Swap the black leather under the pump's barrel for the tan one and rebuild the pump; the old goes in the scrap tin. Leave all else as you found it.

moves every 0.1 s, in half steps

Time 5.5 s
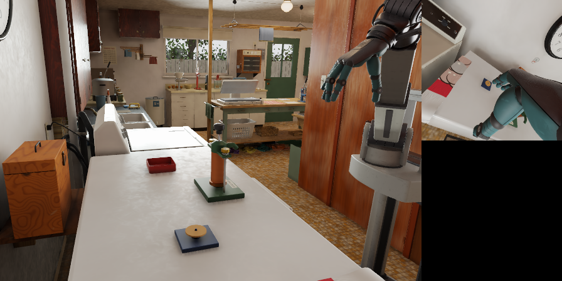C515 R586520430500600499402499482093t515490622i521603619m504605623r487605619l472601598e614489455

R498502500
B496497500
B488488500
B480480500
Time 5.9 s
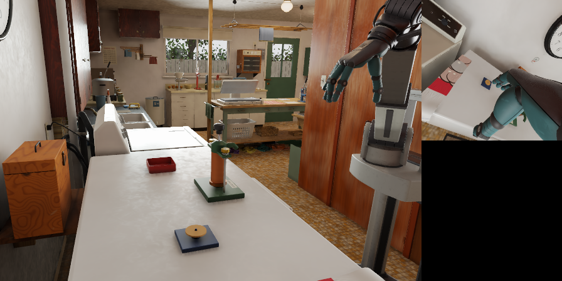C515 R588520433500600499402500482093t515490622i521603619m504605623r487605619l472601598e616489458

B477478500
B482484499
hold
hold
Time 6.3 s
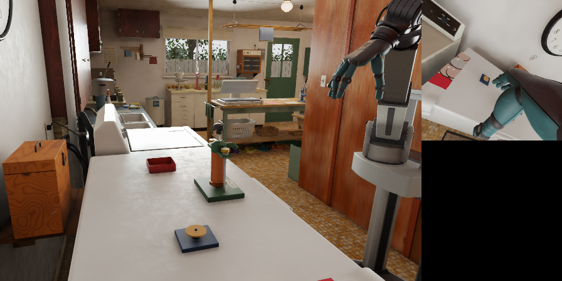C515 R594520441499600499402499482093t515490622i521603619m504605623r487605619l472601598e621489465

hold
hold
hold
hold
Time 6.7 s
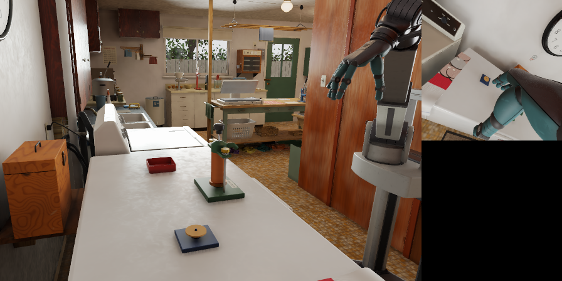C515 R593520440500600499402499482093t515490622i521603619m504605623r487605619l472601598e621489465

hold
R494502505
Ri499500500m500497500
Ri498500500m500484501r500487503l500496502
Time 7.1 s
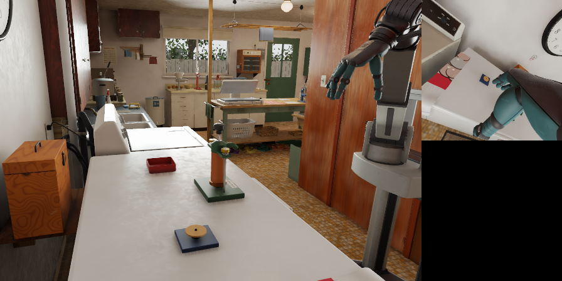C515 R593520441500600499402499482093t515490622i521603619m504603623r487605620l472601598e621489466

Ri496500500m500453490r500461499l501477507
Ri495500500m501443474r502436478l506450499
Rm502451465r503443462l509442480
Rr503466461l508455468
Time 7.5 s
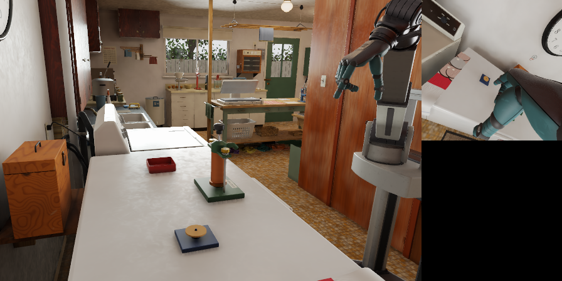C515 R593520441500600499402499482070t515490622i516603619m505546602r489544603l476554600e621489466

Rm501490486r502488476l505479474
Rm501497495l503494489
R496504500t500501500i500499500r501498496l502498493
R483510516t500505500i500496501r500499498
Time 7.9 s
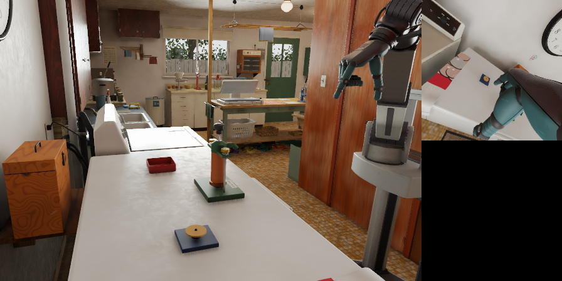C515 R592520441500600499402499482064t515491622i516602619m506536587r492531579l481533573e621489466

R465518537t500508500i500493502m500500499
R445524559t500510500i500491503
R432528572498498500500t500511500
R427528579t500511500i500494501
